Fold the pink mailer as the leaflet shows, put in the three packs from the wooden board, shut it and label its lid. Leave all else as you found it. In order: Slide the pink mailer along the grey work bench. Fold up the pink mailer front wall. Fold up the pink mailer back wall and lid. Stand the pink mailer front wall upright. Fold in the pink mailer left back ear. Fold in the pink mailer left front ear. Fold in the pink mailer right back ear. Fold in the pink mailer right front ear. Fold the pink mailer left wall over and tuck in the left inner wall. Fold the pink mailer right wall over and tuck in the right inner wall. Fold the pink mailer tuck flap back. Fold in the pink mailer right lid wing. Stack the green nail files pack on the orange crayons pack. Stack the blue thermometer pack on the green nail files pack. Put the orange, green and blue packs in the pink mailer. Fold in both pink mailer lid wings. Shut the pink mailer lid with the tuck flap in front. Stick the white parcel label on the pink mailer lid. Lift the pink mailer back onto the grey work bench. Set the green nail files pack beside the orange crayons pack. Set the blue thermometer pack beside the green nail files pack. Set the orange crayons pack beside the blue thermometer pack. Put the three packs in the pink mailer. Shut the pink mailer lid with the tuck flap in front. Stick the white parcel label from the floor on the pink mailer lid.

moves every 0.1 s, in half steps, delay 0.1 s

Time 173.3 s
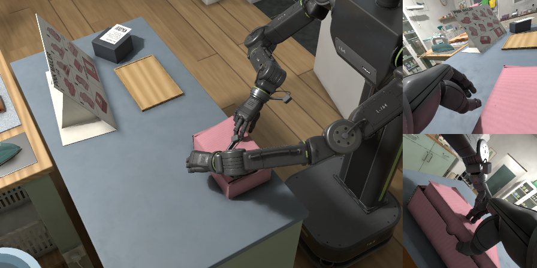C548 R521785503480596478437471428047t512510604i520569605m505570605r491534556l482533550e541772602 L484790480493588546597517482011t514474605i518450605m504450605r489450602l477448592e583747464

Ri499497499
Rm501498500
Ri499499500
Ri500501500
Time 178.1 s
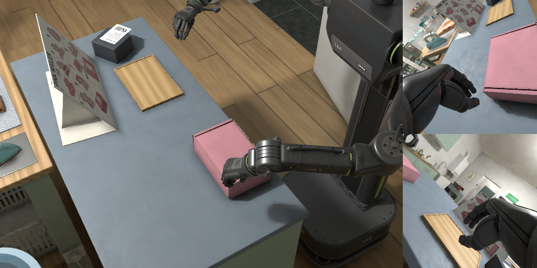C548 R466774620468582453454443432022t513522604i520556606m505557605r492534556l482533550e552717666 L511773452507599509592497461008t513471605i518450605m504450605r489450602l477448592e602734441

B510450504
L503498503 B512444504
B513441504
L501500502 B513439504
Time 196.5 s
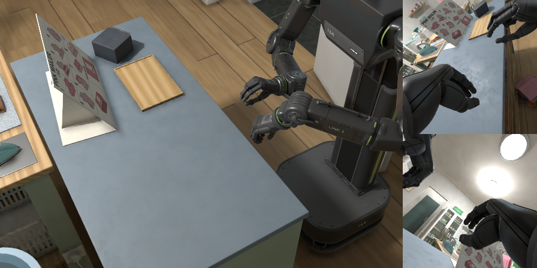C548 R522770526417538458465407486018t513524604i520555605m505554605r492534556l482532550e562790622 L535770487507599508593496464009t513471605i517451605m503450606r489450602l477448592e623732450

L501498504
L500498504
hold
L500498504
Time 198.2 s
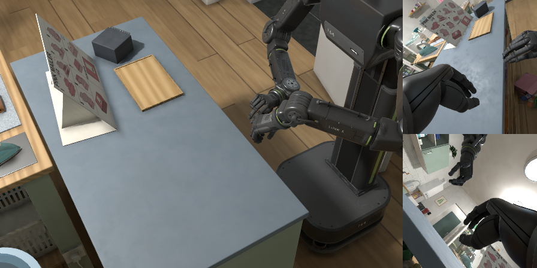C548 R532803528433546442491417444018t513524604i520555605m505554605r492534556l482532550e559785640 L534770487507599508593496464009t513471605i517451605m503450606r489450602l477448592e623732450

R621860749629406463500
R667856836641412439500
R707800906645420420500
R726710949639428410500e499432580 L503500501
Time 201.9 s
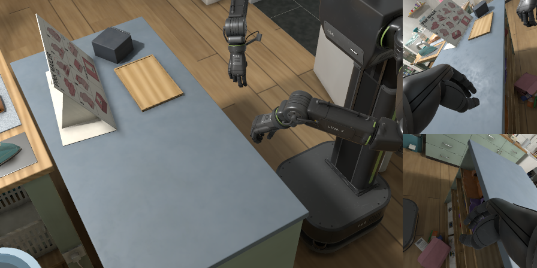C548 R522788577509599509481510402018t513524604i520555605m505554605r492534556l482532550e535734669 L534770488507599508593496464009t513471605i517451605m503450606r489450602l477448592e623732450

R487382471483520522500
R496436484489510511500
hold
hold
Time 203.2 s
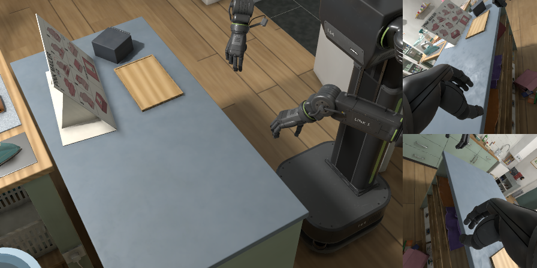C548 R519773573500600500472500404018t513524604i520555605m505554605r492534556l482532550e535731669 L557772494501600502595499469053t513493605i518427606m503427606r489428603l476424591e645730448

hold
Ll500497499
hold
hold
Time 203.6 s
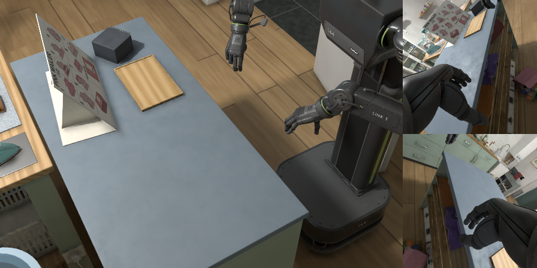C548 R519773573501600500472500404018t513524604i520555605m505554605r492534556l482532550e535731669 L564773496500600500596500471069t513502605i518420605m503420606r489419603l477420590e650729448

hold
hold
hold
L504500499
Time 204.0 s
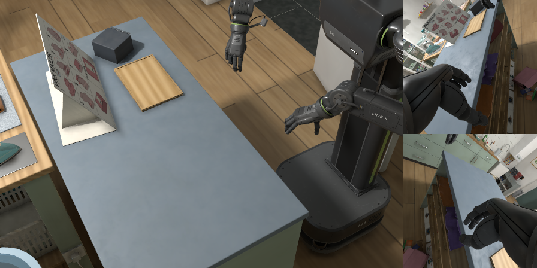C548 R519773573500600500472500404018t513524604i520555605m505554605r492534556l482532550e535731669 L564773496500600500596500471069t513502605i518420605m503420606r489419602l477419589e650729448

hold
hold
hold
hold
B499501497
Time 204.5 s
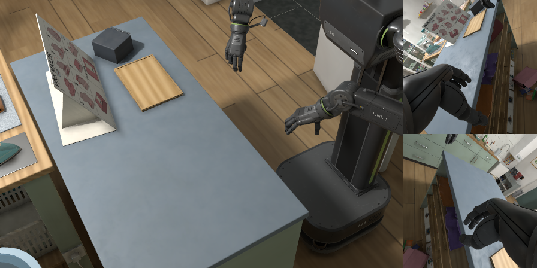C548 R519773573500600500472500404018t513524604i520555605m505554605r492534556l482532550e535731669 L564773495500600500596500471069t513502605i518420605m503420606r489419602l477419589e650729449

B496502486
B493505471
B489508457
B486510446
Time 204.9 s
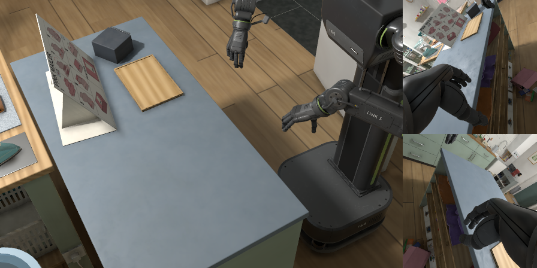C548 R522773581501600500464500407018t513524604i520555605m505554605r492534556l482532550e546731676 L561773501500600500593500463069t513502605i518420605m503420606r489419602l477419589e643729447

B484511437
B483513431
B482514428
B483513429
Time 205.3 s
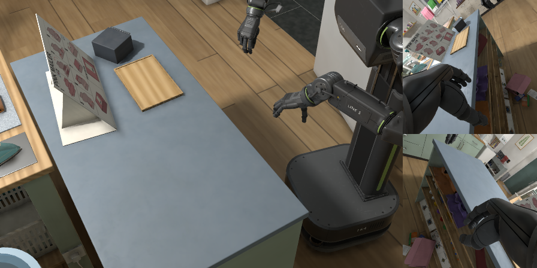C548 R534773602500600500446500416018t513524604i520555605m505554605r492534556l482532550e577731690 L556773515500600500584500445069t513502605i518420605m503420606r489419602l477419589e625729445

B484512433
B485511441
B488509452
B491506465
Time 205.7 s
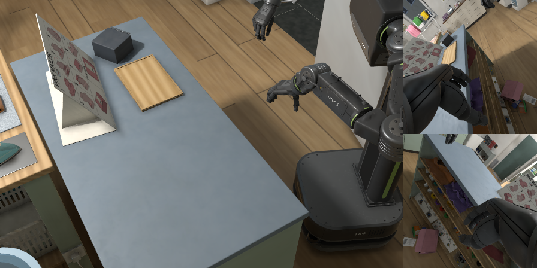C548 R548773617500600500432500427018t513524604i520555605m505554605r492534556l482532550e605731696 L554773528500600500573500431069t513502605i518420605m503420606r489419602l477419589e609729447

B495503479
hold
hold
hold
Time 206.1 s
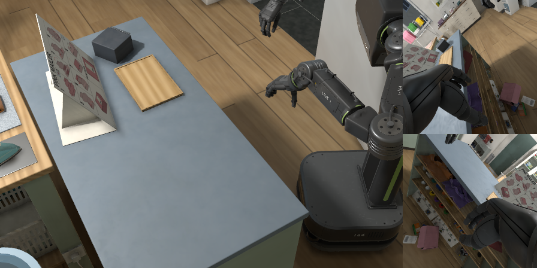C548 R551773620500600500429500430018t513524604i520555605m505554605r492534556l482532550e611731697 L553773530500600500570500428069t513502605i518420605m503420606r489419602l477419589e605729448

hold
hold
hold
R502504499 L502504499
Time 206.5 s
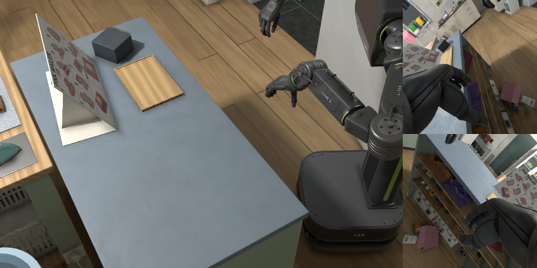C548 R551773620500600500429500429018t513524604i520555605m505554605r492534556l482532550e611731697 L553773530500600500570500429069t513502605i518420605m503420606r489419602l477419589e606729448

R500512500e497512499 L500512500e498512501
R502520499e497522499 L502520499e498522501
R502526499e500532500 L503526501e498532501
R503534501e500538500 L503534501e498538501
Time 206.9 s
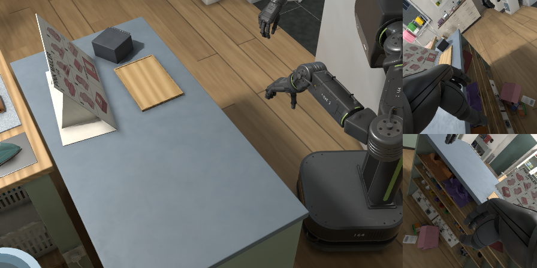C548 R551776620500600500429500429018t513524604i520555605m505554605r492534556l482532550e611734697 L553776530500600500570500429069t513502605i518420605m503420606r489419602l477419589e606732448

R503542501e500544500 L503542501e498544501
R503550501e500550500 L502550499e498550501
R502556499e497556499 L502558499e500556500
R502564499e499560498 L502564499e500560500
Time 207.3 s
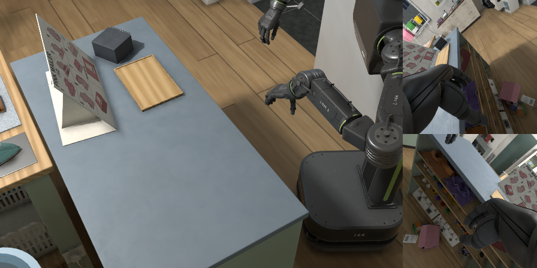C548 R551784620500600500429500429018t513524604i520555605m505554605r492534556l482532550e611742697 L553784530500600500570500429069t513502605i518420605m503420606r489419602l477419589e606740448

R502562499e499558498 L502562499e500558500
R502556499e499554498 L502556499e498554501
R502552499e497552499 L502552499e498552501
R502554499e498554501 L503554501e498554501
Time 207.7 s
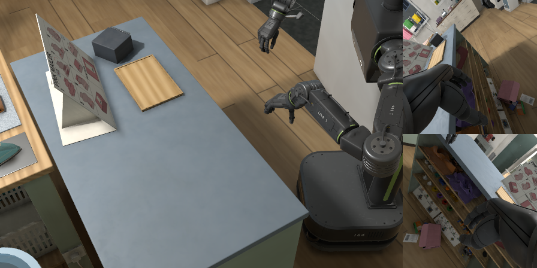C548 R551794620500600500429500429018t513524604i520555605m505554605r492534556l482532550e611749697 L553794530500600500570500429069t513502605i518420605m503420606r489419602l477419589e606747448

R503554501e500556500 L503554501e498556501
R503554501e500558500 L503554501e498558501
R503558501e500560500 L502556499e498558501
R502558499e499560498 L502558499e500560500
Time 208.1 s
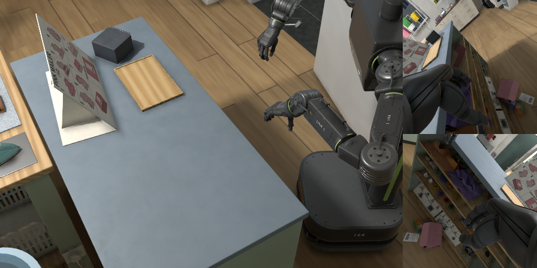C548 R551804620500600500429500429018t513524604i520555605m505554605r492534556l482532550e611761697 L553804530500600500570500429069t513502605i518420605m503420606r489419602l477419589e606759448

R502552499e497554499 L502552499e500554500
R502550499e497554499 L502552499e498554501
R502554499e498556501 L502554499e498556501
R502558499e500558500 L502558499e498558501
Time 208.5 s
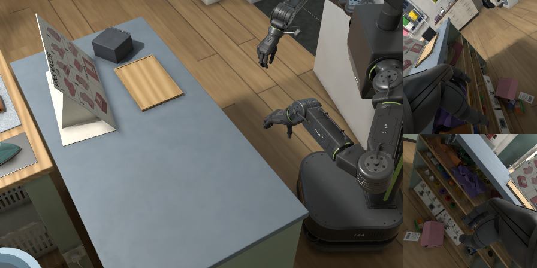C548 R551814620500600500429500429018t513524604i520555605m505554605r492534556l482532550e611770697 L553814530500600500570500429069t513502605i518420605m503420606r489419602l477419589e606768448

R502556499e500558500 L500556500e498558501
R502552499e500556500 L500552500e498556501
R503550501e500554500 L503550501e498554501
R501552502e500554500 L503552501e498554501
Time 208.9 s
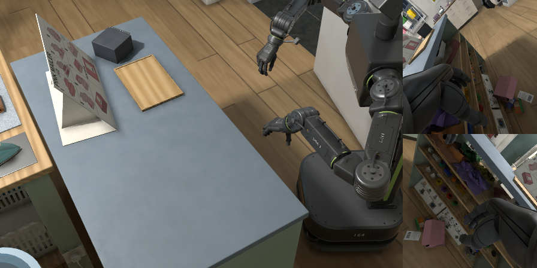C548 R551822620500600500429500429018t513524604i520555605m505554605r492534556l482532550e611778697 L553822530500600500570500429069t513502605i518420605m503420606r489419602l477419589e606776448

R500552500e500554500 L502552499e500554500
R500552500e497552499 L502552499e500552500
R502550499e497552499 L502550499e500552500
R502552499e500554500 L502552499e498554501
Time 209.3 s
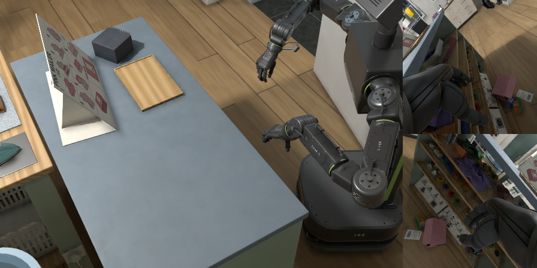C548 R551832620500600500429500429018t513524604i520555605m505554605r492534556l482532550e611789697 L553832530500600500570500429069t513502605i518420605m503420606r489419602l477419589e606787448

R502552499e500554500 L502552499e498554501
R502554499e500554500 L502554499e498554501
R503554501e500554500 L501554502e498554501
R503550501e500554500 L501550502e498554501
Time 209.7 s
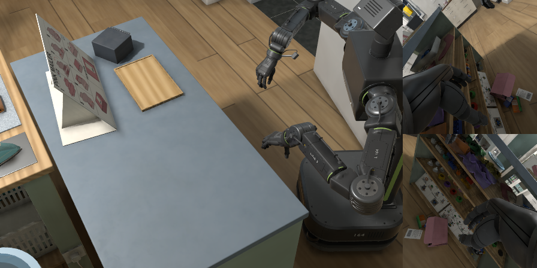C548 R551841620500600500429500429018t513524604i520555605m505554605r492534556l482532550e611798697 L553841530500600500570500429069t513502605i518420605m503420606r489419602l477419589e606796448

R502550499e500554500 L503550501e498552501
R502550499e497552499 L502550499e500552500
R500550500e497554499 L502552499e500552500
R500552500e500554500 L502552499e500554500
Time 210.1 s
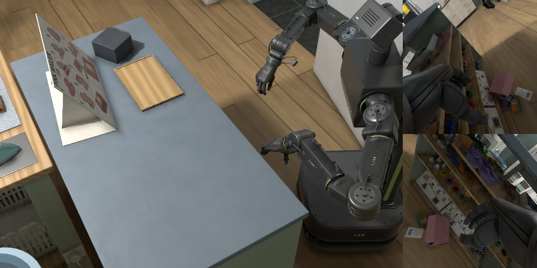C548 R551850620500600500429500429018t513524604i520555605m505554605r492534556l482532550e611807697 L553850530500600500570500429069t513502605i518420605m503420606r489419602l477419589e606805448

R502550499e500552500 L502550499e500552500
R502550499e500550500 L502550499e498552501
R502552499e500552500 L500550500e498552501
R501550502e500550500 L500550500e498550501
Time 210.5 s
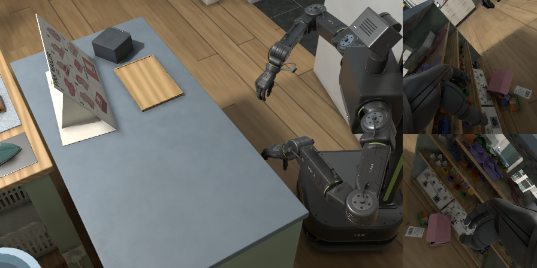C548 R551859620500600500429500429018t513524604i520555605m505554605r492534556l482532550e611815697 L553859530500600500570500429069t513502605i518420605m503420606r489419602l477419589e606814448

R501548502e500550500 L500548500e498550501
R503548501e500550500 L502548499e498550501
R502546499e498554501 L502546499e500552500
R502542499e497554499 L503542501e498552501
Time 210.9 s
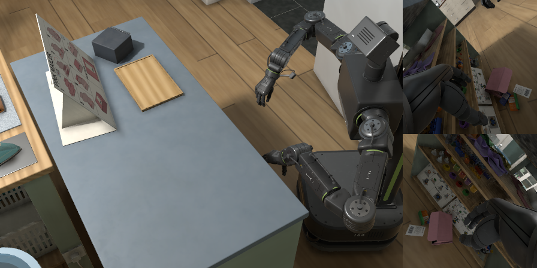C548 R551867620500600500429500430018t513524604i520555605m505554605r492534556l482532550e611824697 L553867530500600500570500429069t513502605i518420605m503420606r489419602l477419589e606822448

R502534499e497546499 L503534501e498544501
R502526499e498532501 L503526501e500530500
R500518500e500520500 L502518499e500522500
L500512500
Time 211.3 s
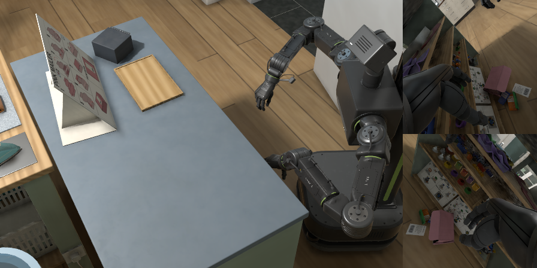C548 R551872620500600500429500429018t513524604i520555605m505554605r492534556l482532550e611830697 L553872530500600500570500429069t513502605i518420605m503420606r489419602l477419589e606828448

L500506500
R502502499
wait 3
L502502499
R500506500e500508500 L502506499e500506500
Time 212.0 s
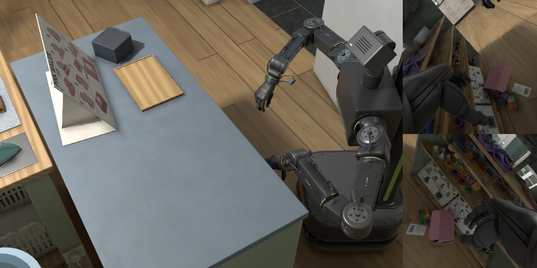C548 R551873620500600500429500429018t513524604i520555605m505554605r492534556l482532550e611831697 L553873530500600500570500429069t513502605i518420605m503420606r489419602l477419589e606829448

R500514500e500516500 L502512499e500512500
R500522500e500524500 L500522500e498522501
R502530499e500532500 L500530500e498532501
R502540499e500540500 L500540500e498540501
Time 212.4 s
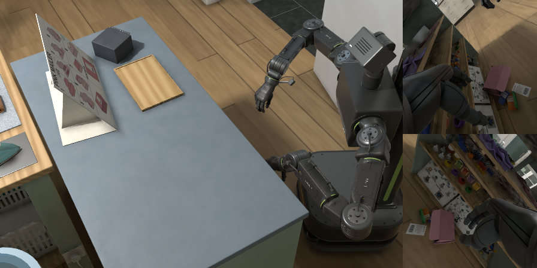C548 R551876620500600500429500429018t513524604i520555605m505554605r492534556l482532550e611834697 L553876530500600500570500429069t513502605i518420605m503420606r489419602l477419589e606832448

R503550501e500546500 L502550499e500546500
R503558501e500552500 L502558499e500552500
R500560500e500556500 L502560499e500556500
R500554500e500554500 L503554501e498556501
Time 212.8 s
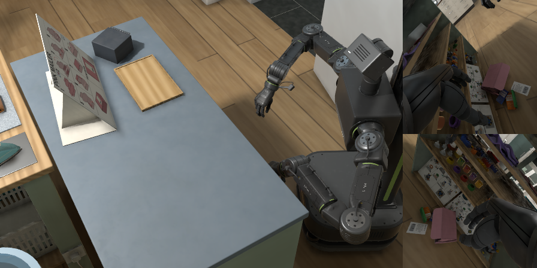C548 R551883620500600500429500429018t513524604i520555605m505554605r492534556l482532550e611840697 L553883530500600500570500429069t513502605i518420605m503420606r489419602l477419589e606838448

R502554499e500554500 L501554502e498554501
R502552499e500552500 L501552502e498552501
R502550499e500550500 L502550499e500550500
R500546500e500550500 L502546499e500550500
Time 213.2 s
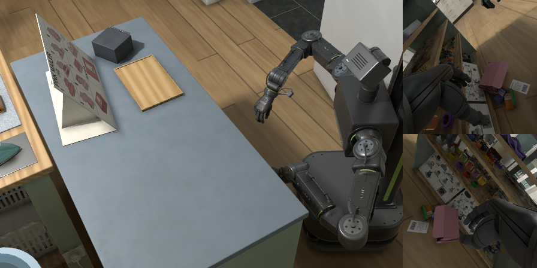C548 R551894620500600500429500429018t513524604i520555605m505554605r492534556l482532550e611851697 L553894530500600500570500429069t513502605i518420605m503420606r489419602l477419589e606850448

R500548500e500550500 L502548499e500550500
R500544500e500548500 L500544500e498548501
R502544499e500546500 L500544500e498546501
R503544501e500546500 L500544500e498546501
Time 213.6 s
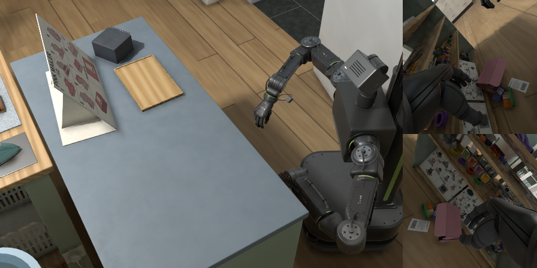C548 R551902620500600500429500429018t513524604i520555605m505554605r492534556l482532550e611859697 L553902530500600500570500429069t513502605i518420605m503420606r489419602l477419589e606858448

R503548501e500548500 L502548499e500548500
R500548500e500550500 L502548499e500550500
R500548500e498550501 L502548499e500550500
R500552500e500552500 L500552500e498552501
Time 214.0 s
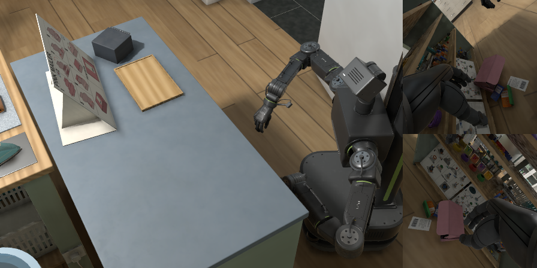C548 R551910620500600500429500429018t513524604i520555605m505554605r492534556l482532550e611868697 L553910530500600500570500429069t513502605i518420605m503420606r489419602l477419589e606866448

R502550499e500552500 L500550500e498552501
R502552499e500552500 L500552500e498552501
R502550499e500552500 L502550499e500552500
R500550500e500552500 L502550499e500552500
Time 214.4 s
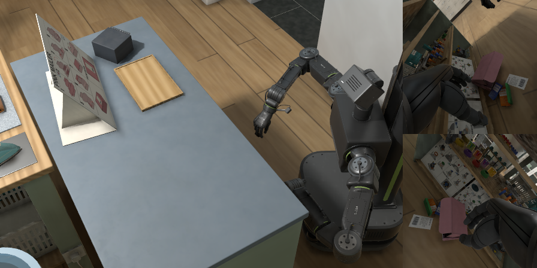C548 R551919620500600500429500429018t513524604i520555605m505554605r492534556l482532550e611876697 L553919530500600500570500429069t513502605i518420605m503420606r489419602l477419589e606875448

R500548500e500552500 L503548501e500550500
R500548500e500548500 L501548502e498548501
R500544500e500546500 L500544500e498546501
R500542500e500546500 L500542500e500546500
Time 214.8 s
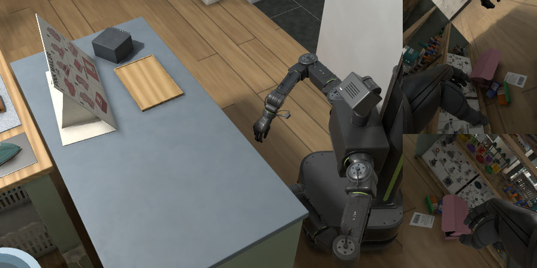C548 R551927620500600500429500429018t513524604i520555605m505554605r492534556l482532550e611885697 L553927530500600500570500429069t513502605i518420605m503420606r489419602l477419589e606883448

R502542499e500544500 L502542499e500544500
R502544499e500544500 L502544499e500544500
R502544499e500544500 L500544500e500544500
R501540502e500542500 L500540500e498542501
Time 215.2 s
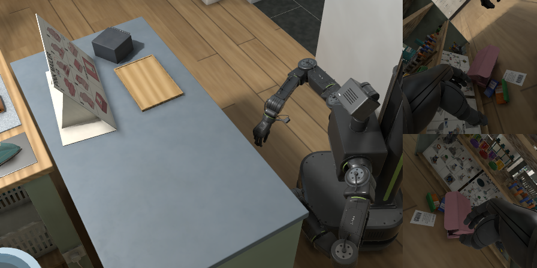C548 R551935620500600500429500429018t513524604i520555605m505554605r492534556l482532550e611892697 L553935530500600500570500429069t513502605i518420605m503420606r489419602l477419589e606890448

R501542502e500544500 L500542500e498544501
R500544500e500548500 L500544500e498548501
R500548500e500548500 L502548499e500548500
R500548500e500548500 L502548499e500548500
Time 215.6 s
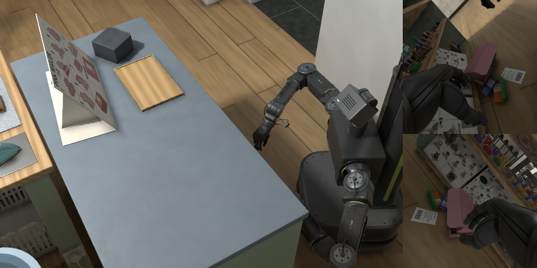C548 R551942620500600500429500429018t513524604i520555605m505554605r492534556l482532550e611900697 L553942530500600500570500429069t513502605i518420605m503420606r489419602l477419589e606898448

R500548500e500548500 L500548500e500548500
R502542499e500546500 L500544500e498546501
R502542499e500546500 L500542500e498546501
R502540499e498546501 L500540500e498546501
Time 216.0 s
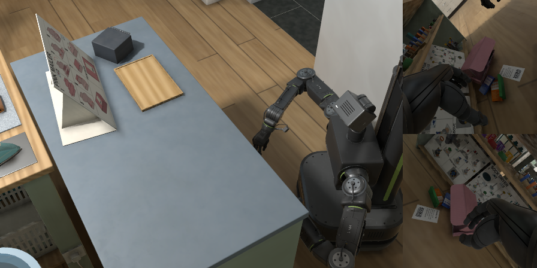C548 R551949620500600500429500429018t513524604i520555605m505554605r492534556l482532550e611906697 L553949530500600500570500429069t513502605i518420605m503420606r489419602l477419589e606904448

R500536500e498546501 L502536499e498546501
R500528500e498536501 L502528499e500536500
R500518500e500524500 L502518499e500524500
L501508502
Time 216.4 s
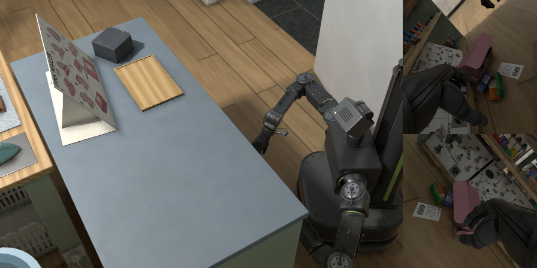C548 R551956620500600500429500429018t513524604i520555605m505554605r492534556l482532550e611914697 L553956530500600500570500429069t513502605i518420605m503420606r489419602l477419589e606912448

hold
hold
hold
hold
Re499488503
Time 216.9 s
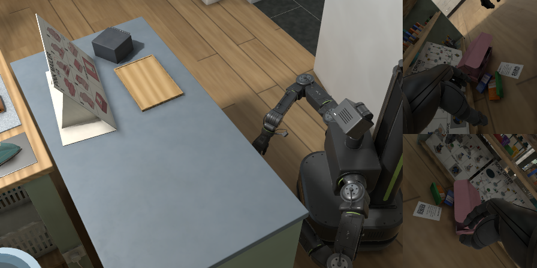C548 R551957620500600500429500429018t513524604i520555605m505554605r492534556l482532550e611915697 L553957530500600500570500429069t513502605i518420605m503420606r489419602l477419589e606913448

Re497476503
Re498470505
Re494470500
R501504497499500503500t500498500i500502500m500503500
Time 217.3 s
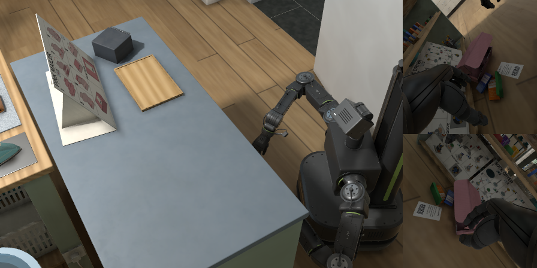C548 R551957620500600500429500429018t513524604i520555605m505554605r492534556l482532550e610910697 L553957530500600500570500429069t513502605i518420605m503420606r489419602l477419589e606913448

R498534488497504514500t500496500i500504500m500504500
R495570476494506528500
R493598464492508540500
R494610457490508547500
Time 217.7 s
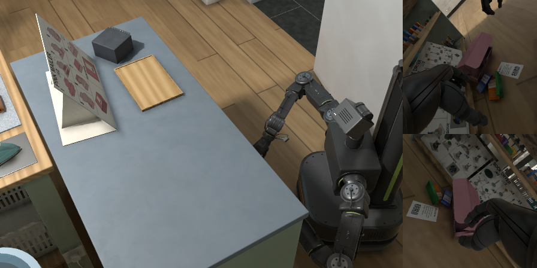C548 R549966617488599498427490432025t513520604i520558605m505558605r492534556l482532550e610914697 L553957530500600500570500429069t513502605i518420605m503420606r489419602l477419589e606913448

R495612455488508547500e496586478
R497612454487508550500e501602470
R495614455487508550500
R495616455487508550500
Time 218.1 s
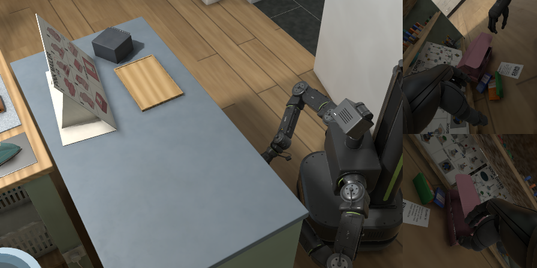C548 R547983610464593494430469436026t513520604i520559605m505558605r492534556l482532550e609925694 L553957530500600500570500429069t513502605i518420605m503420606r489419602l477419589e606913448

R491612454487510548500
R487604456486512546500
R476576460484520541500
R462548463479526534500e517592423
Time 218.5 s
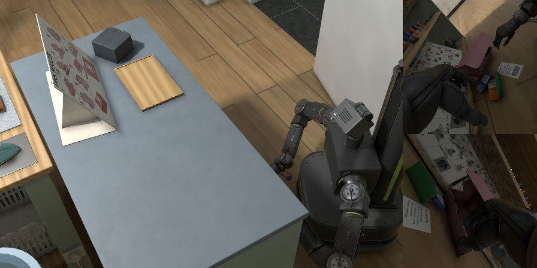C548 R544999603440579490438446444026t513520604i520559605m505558605r492534556l482532550e614946684 L553957530500600500570500429069t513502605i518420605m503420606r489419602l477419589e606913448

R448522466475532529500e500574423
R441506469473534525500
R438498473472536522500
R437496475473536519500
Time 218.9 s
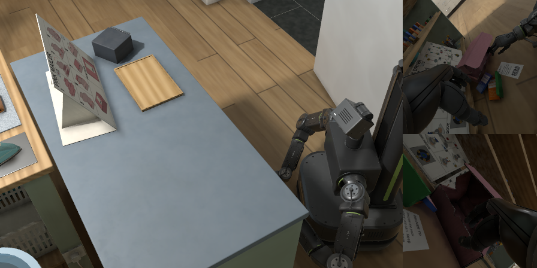C548 R533999596425566492440427466026t513520604i520559605m505558605r492534556l482532550e614962668 L553957530500600500570500429069t513502605i518420605m503420606r489419602l477419589e606913448

R447504480475538508500
R458510486476540494500
R469516493478540483500
R473520496479540478500
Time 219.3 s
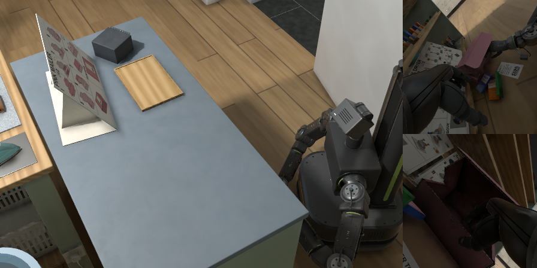C548 R525999594424565499435424490026t513520604i520559605m505558605r492534556l482532550e613969656 L553957530500600500570500429069t513502605i518420605m503420606r489419602l477419589e605913448

R475520497481540478500
R475520497481538478500e484516442
R484514498486528482500e482508460
R491508499492516490500e486502480
